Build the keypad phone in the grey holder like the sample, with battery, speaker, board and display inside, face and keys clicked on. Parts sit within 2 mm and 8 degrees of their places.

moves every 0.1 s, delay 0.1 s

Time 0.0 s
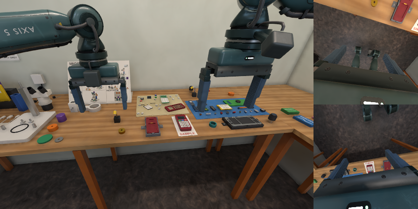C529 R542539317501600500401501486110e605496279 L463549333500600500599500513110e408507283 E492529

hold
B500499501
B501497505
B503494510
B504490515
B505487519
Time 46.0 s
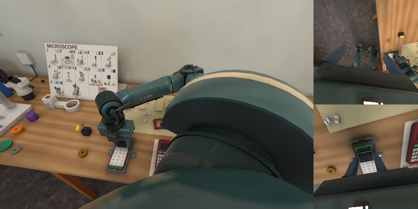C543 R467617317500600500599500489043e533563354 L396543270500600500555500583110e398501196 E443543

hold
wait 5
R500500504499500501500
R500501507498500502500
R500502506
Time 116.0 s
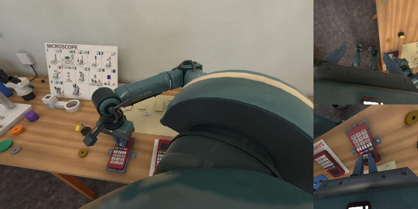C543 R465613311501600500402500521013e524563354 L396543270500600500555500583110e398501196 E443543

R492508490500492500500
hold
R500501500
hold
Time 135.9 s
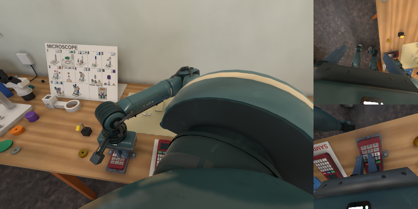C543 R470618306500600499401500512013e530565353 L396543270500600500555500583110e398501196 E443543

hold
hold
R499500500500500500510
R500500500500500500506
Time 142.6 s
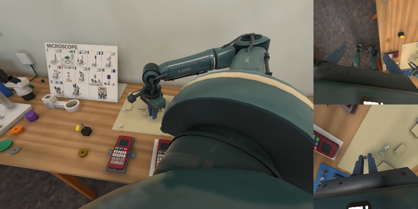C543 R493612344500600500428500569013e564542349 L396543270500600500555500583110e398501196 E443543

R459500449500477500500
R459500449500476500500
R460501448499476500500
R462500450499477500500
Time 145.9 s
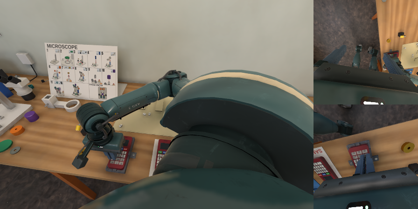C543 R461616304500600500401500511005e519568352 L396543270500600500555500583110e398501196 E443543

hold
R500504500
R500508500
R500509500
R500507499
hold
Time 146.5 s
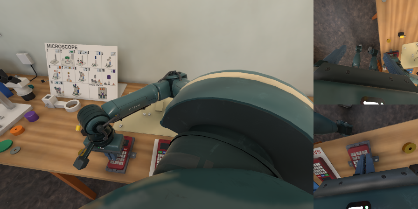C543 R461618304500600501401500511005e519568352 L396543270500600500555500583110e398501196 E443543

hold
hold
hold
R500494500
R500479501
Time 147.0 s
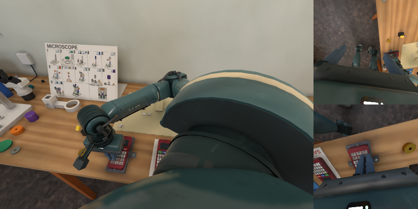C543 R461618304500600501401500511005e519568352 L396543270500600500555500583110e398501196 E443543

R500461506
R501453512499504500518
R501463519499522500500
R500480525500541500500
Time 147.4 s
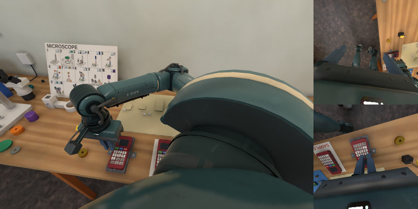C543 R461602308500600500401500517013e519562354 L396543270500600500555500583110e398501196 E443543

R500491531500550499500
R500497536499552499500
R500499539499553500500
R501500539500552500500
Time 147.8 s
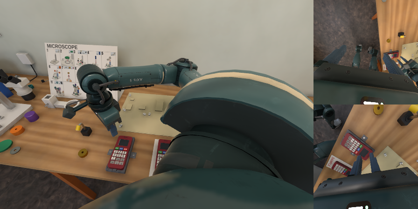C543 R461598323500600499446501584023e528558355 L396543270500600500555500583110e398501196 E443543

R501500540500552500500
R500500540500552500500
R500501539500552500500
R500500539500552500500e510492501
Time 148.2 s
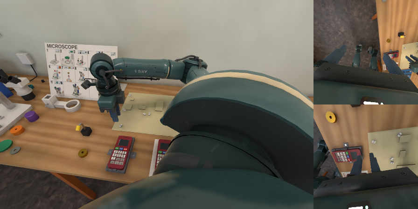C543 R461598338499600499510501600023e533557356 L396543270500600500555500583110e398501196 E443543

R500500540500552500500e508493501
R500500540500552500500
R501500539500552499500
R501500539500552499500
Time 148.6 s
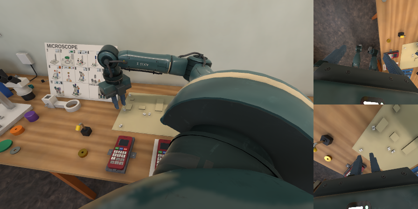C543 R461598355499600499576502564023e537555356 L396543270500600500555500583110e398501196 E443543

R500500539501552500500
R500500539501551500500
R500500539500552500500
R500500539500552500500
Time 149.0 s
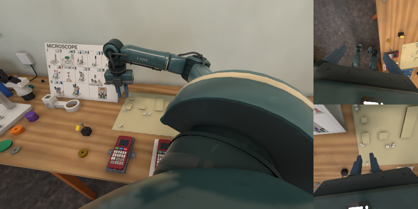C543 R462598372499600501600501493023e535555356 L396543270500600500555500583110e398501196 E443543

R500501539500552500500
R500501539500552499500
R500501538500552499500
R500502537500552499500
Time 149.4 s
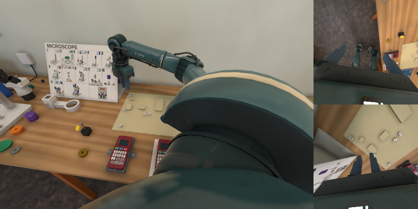C543 R461599389500600501567500426023e530555356 L396543270500600500555500583110e398501196 E443543

R501508533500550500500
R500516528500545500500
R500531520500529500500
R500543513
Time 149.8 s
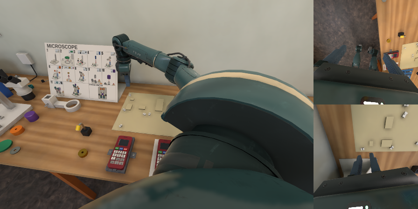C543 R462603402501600500504500400023e521556356 L396543270500600500555500583110e398501196 E443543

R500542506501501499500
R500531502
R500516500
R500506500
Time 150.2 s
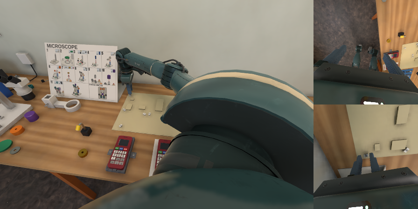C543 R462619405502600501501501400023e517561354 L396543270500600500555500583110e398501196 E443543

hold
hold
hold
R500504500
R499508500
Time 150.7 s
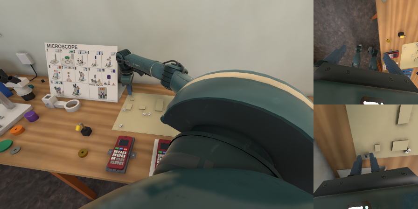C543 R462619405501600501501501400023e517561354 L396543270500600500555500583110e398501196 E443543

R499509500
R499507500
R500504500
R500502500500500500486
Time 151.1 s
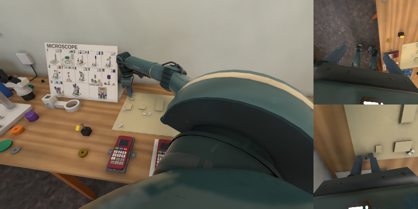C543 R461622405501600501501501400023e516562353 L396543270500600500555500583110e398501196 E443543

hold
hold
hold
R500498500
R500487500500500501495
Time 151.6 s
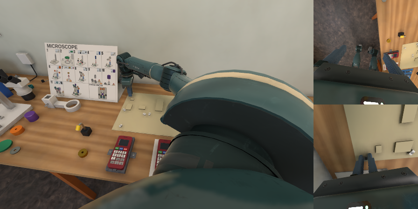C543 R461623405501600501501501400013e516562353 L396543270500600500555500583110e398501196 E443543

R500473500
R500457499
R500447495499499500500
R501444485499496500500
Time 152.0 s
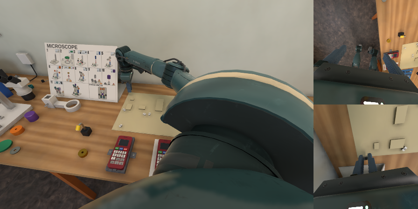C543 R461612405500600501501501400013e518559355 L396543270500600500555500583110e398501196 E443543

R501449471500491500500
R502464456500482500500
R502480444500473500500
R503493438499471499500
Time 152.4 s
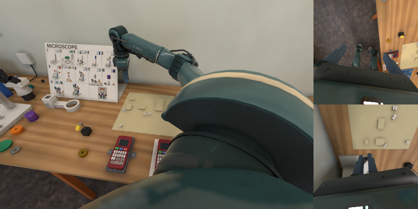C543 R462592393500600502515502401013e526554357 L396543270500600500555500583110e398501196 E443543

R503498436499472499500
R502500436499473500500
R502501435499473500500
R502501435499473500500
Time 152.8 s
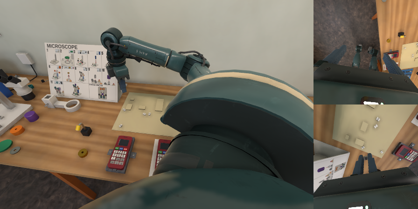C543 R463590367500600502553501415013e535554356 L396543270500600500555500583110e398501196 E443543

R502501435499473500500e498498500
R501501434499473499500e493497502
R501501435499473499500e485497502
R501502434499472500500e477498501
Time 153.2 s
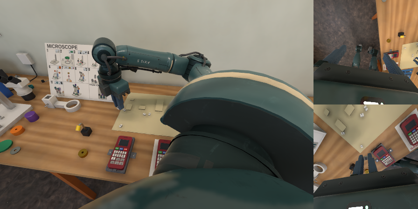C543 R464590339500600502581501442013e535554356 L396543270500600500555500583110e398501196 E443543

R502504435499473500500e473497501
R502515441499475500500e472504499
R501529450499478500500
R500543468499487500500
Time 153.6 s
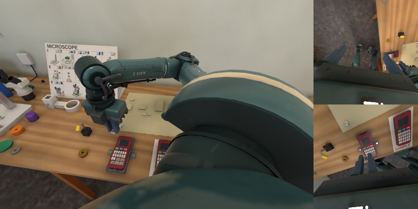C543 R465594311500600501598500481013e521556356 L396543270500600500555500583110e398501196 E443543

R500549485499495500500
R500543496
R500532499
R500517500
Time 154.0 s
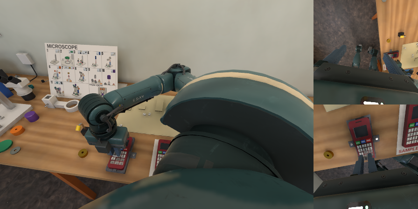C543 R466612304500600500599500490013e522565353 L396543270500600500555500583110e398501196 E443543

R500506501
hold
hold
hold
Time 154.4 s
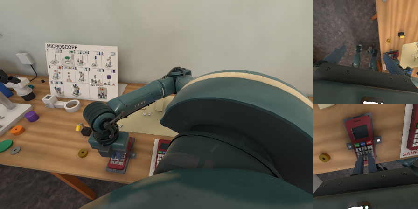C543 R466615304500600500599500489013e523565353 L396543270500600500555500583110e398501196 E443543

R500502501497501503500
R499504501494501506500
R500505501495500505500
R500504500
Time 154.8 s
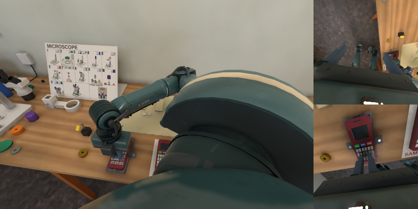C543 R465616304495600495599505488013e527565353 L396543270500600500555500583110e398501196 E443543

R501503501
R502502501500500499500
R501501501503501496500
R500502500506500494500
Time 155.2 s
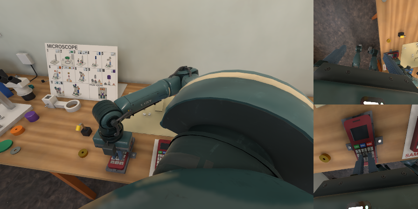C543 R466617305496600495599503488013e527565353 L396543270500600500555500583110e398501196 E443543

R499502500505500495500
hold
R500500500501500500500
hold
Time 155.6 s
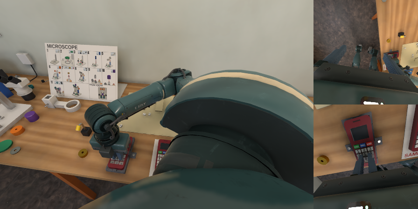C543 R466618305500600500599500489013e523566353 L396543270500600500555500583110e398501196 E443543

hold
R500500500500500500510
R500500500500500500506
hold
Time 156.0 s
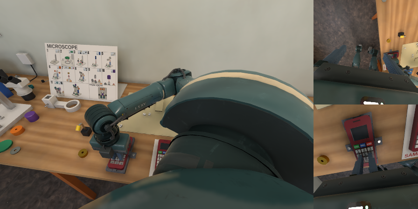C543 R466618305500600500599500489019e523566353 L396543270500600500555500583110e398501196 E443543

hold
R500499500
R500497498
R500495496
R500496497
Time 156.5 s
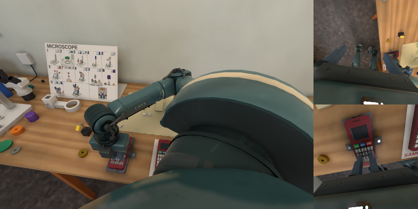C543 R466617304500600500599500489019e523566353 L396543270500600500555500583110e398501196 E443543

hold
R500500500
R500500500500500500488
hold
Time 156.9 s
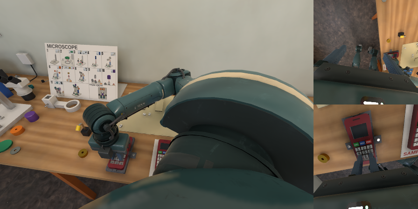C543 R466616304500600500599500489018e522566353 L396543270500600500555500583110e398501196 E443543

hold
hold
R500501500
R500504500
R500508500
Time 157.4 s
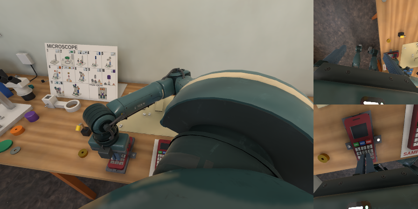C543 R466617304500600501599500489005e522566353 L396543270500600500555500583110e398501196 E443543

R500508500
R500507500
hold
hold
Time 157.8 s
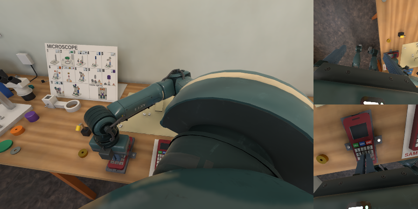C543 R465618304500600501599500489005e522567353 L396543270500600500555500583110e398501196 E443543

hold
hold
R499496504499501500500
R499487512499503500500
R496486531500508500500
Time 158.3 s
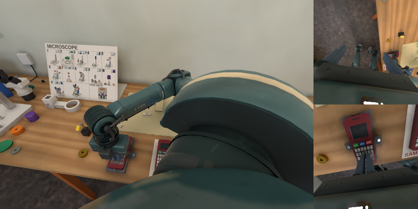C543 R465617305500600500599500488005e524565353 L396543270500600500555500583110e398501196 E443543

R494493549500513500518e523481507
R493499560500516500500
R493500563500517500500
R493499563501518500500
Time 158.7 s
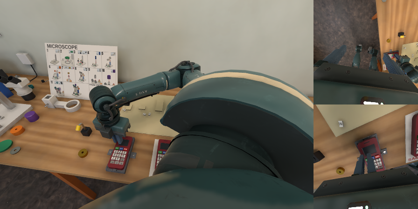C543 R463614322501600500596500472013e531560355 L396543270500600500555500583110e398501196 E443543

R493499562501518500500
R492500562500517500500
R492500562500517501500
R493501559501516500500
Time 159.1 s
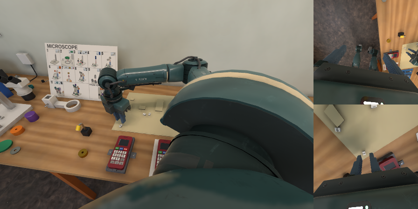C543 R460614349501600500585499448023e535557355 L396543270500600500555500583110e398501196 E443543

R494503552501515500500
R496511534501510500500
R498518517
R499515505500501500500
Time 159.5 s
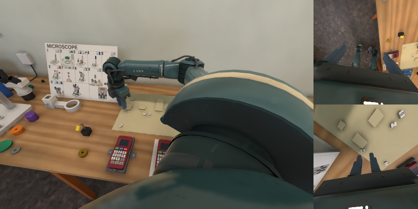C543 R458616371501600500573500431023e531557356 L396543270500600500555500583110e398501196 E443543

hold
hold
hold
hold
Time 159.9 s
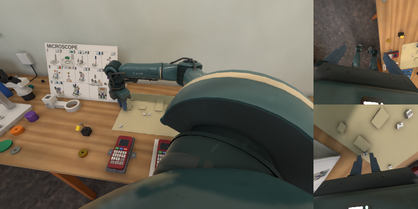C543 R457619372501600500572500431023e530559355 L396543270500600500555500583110e398501196 E443543

R499506500
R499510500
R500510500
R500507500
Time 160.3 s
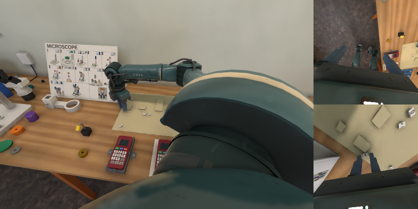C543 R457622372501600500572500431023e530559355 L396543270500600500555500583110e398501196 E443543

R500504500
R500502500501500500486
hold
R500500500500500500500
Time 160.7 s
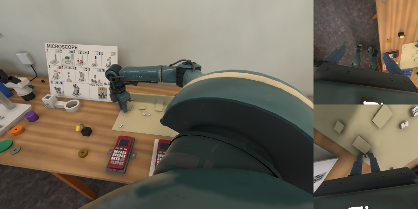C543 R457624372501600501572500431017e530560355 L396543270500600500555500583110e398501196 E443543

hold
R499498500
R500487500500500500495
R500475498500498500500
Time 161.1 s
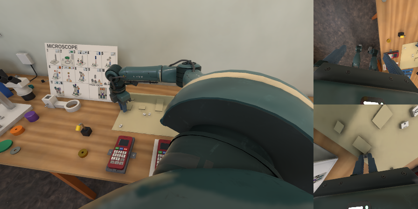C543 R457624372501600501572500431013e530560355 L396543270500600500555500583110e398501196 E443543

R502472491500486501500
R503478482500471500500
R504487474500459500500
R506495470500451500500e509493501
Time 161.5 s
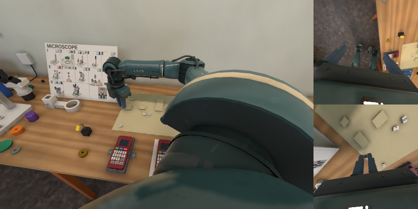C543 R458614368500600501585500447013e532557356 L396543270500600500555500583110e398501196 E443543

R507500468500448500500e509493501
R506500468500448500500
R505500467499448500500
R506500467499447500500
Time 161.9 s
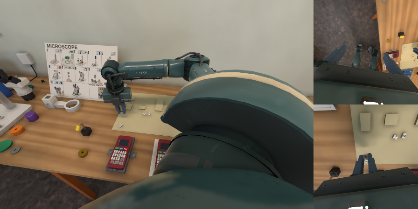C543 R460612355500600501598500518013e536554356 L396543270500600500555500583110e398501196 E443543

R506500468500448500500
R506500468500448500500
R506501467500447500500
R506501467500447500500
